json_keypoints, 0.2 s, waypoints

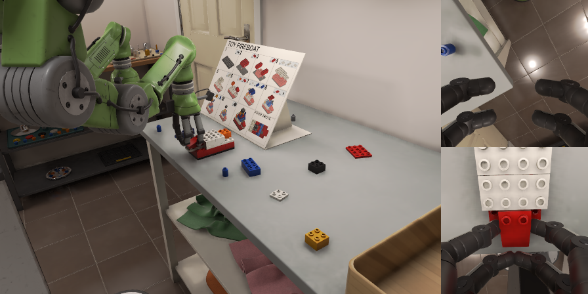R 399 16 52, -1 0 -100, -15 -99 0, 25, tips 19 -19 146, 18 22 147, -18 5 140, -18 -6 141. L 379 360 76, 0 0 -100, -76 65 0, 37, tips 18 26 130, 18 -26 131, -18 -26 130, -18 26 131. Base. Camera -69 -765 469, 54 72 -44, 78 -62 -7
{"right": {"points": [399.8, 16.9, 172.3, 402.6, 38.6, 52.2, 395.8, -5.7, 52.4], "thumb": [18.6, -19.3, 146.4], "index": [18.4, 21.6, 146.7], "middle": [-18.4, 4.6, 140.4], "ring": [-18.4, -5.7, 140.9]}, "left": {"points": [378.8, 360.2, 195.8, 357.2, 378.6, 75.8, 400.3, 341.4, 75.8], "thumb": [18.3, 26.5, 130.4], "index": [18.4, -26.4, 130.7], "middle": [-18.4, -26.2, 130.3], "ring": [-18.4, 26.4, 130.7]}, "base": [0.0, 0.0, 0.000]}

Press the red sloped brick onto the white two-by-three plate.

{"right": {"points": [399.5, 16.2, 167.7, 400.8, 30.5, 47.7, 396.3, 0.9, 47.8], "thumb": [18.5, 6.5, 134.2], "index": [18.4, -17.3, 127.6], "middle": [-18.4, -13.6, 129.6], "ring": [-18.4, 12.6, 130.2]}, "left": {"points": [379.3, 360.1, 195.7, 357.9, 378.3, 75.7, 400.6, 341.4, 75.7], "thumb": [18.3, 26.4, 130.4], "index": [18.4, -25.4, 130.0], "middle": [-18.4, -26.1, 130.4], "ring": [-18.4, 26.7, 129.9]}, "base": [0.0, 0.2, 0.000]}
